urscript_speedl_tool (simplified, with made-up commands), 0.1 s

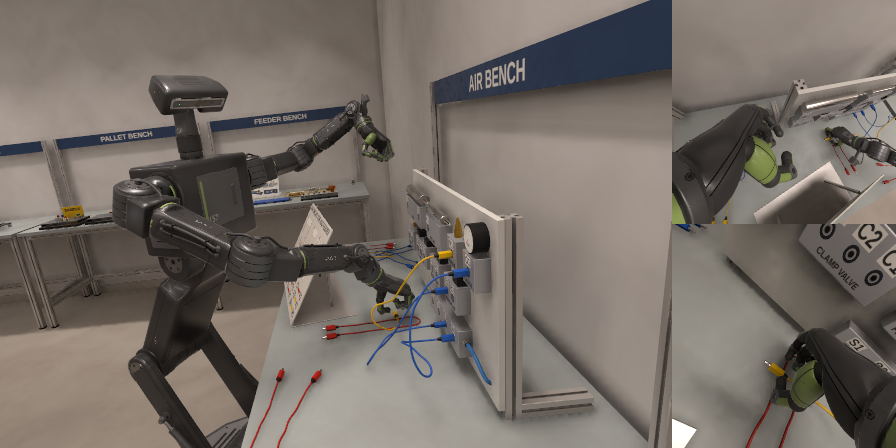R 110 536 1016, 1 100 7, 97 -3 23, 16, tips 17 25 107, 17 69 108, 6 43 74, -10 40 66, -21 39 60. L 118 145 1349, -30 71 -63, -93 -36 4, 14, tips 17 -26 106, 17 -67 107, 6 -44 75, -9 -40 66, -21 -39 60. Base. Camera 554, -3 25 97, 99 11 0

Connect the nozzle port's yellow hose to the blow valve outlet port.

right: speedl(in_tool([0.038, 0.010, 0.048, -0.03, -0.06, -0.07]), a=5)
right: rq_move(212)
right: set_thumb([0.000, 0.000, 0.000])
right: set_index([0.000, 0.000, 0.000])
right: set_middle([0.000, 0.000, 0.000])
right: set_ring([0.000, 0.000, 0.000])
right: set_little([0.000, 0.000, 0.000])
left: speedl(in_tool([-0.003, -0.001, -0.002, 0.00, 0.00, 0.00]), a=5)
left: rq_move(216)
left: set_thumb([0.000, 0.000, 0.000])
left: set_index([0.000, 0.000, 0.000])
left: set_middle([0.000, 0.000, 0.000])
left: set_ring([0.000, 0.000, 0.000])
left: set_little([0.000, 0.000, 0.000])
set_base([0.000, 0.000, 0.00])
